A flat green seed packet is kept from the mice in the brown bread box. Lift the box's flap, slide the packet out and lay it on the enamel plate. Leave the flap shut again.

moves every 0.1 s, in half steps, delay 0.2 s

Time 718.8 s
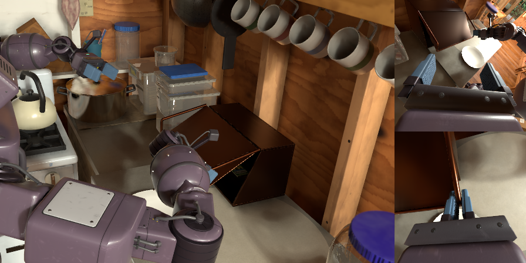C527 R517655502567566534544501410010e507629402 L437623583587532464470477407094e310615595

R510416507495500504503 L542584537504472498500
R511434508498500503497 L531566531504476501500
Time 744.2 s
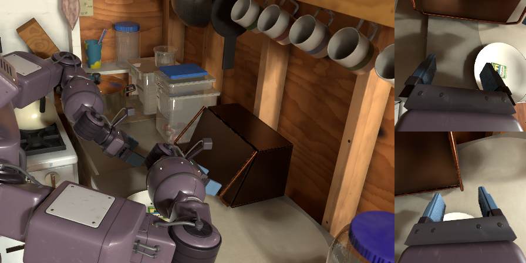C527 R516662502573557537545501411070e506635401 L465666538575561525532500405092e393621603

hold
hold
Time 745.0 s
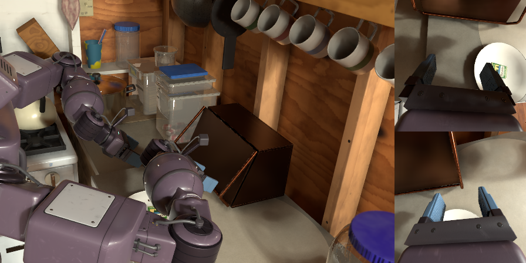C527 R516661502573557537544501410070e506635401 L465666538575561525532500405092e393621603

hold
hold
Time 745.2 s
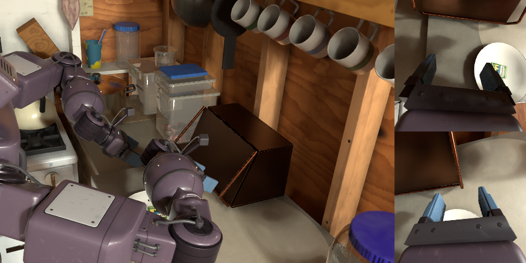C527 R516661502573557537544501410070e506635401 L465666538575561525532500405092e393621603

done
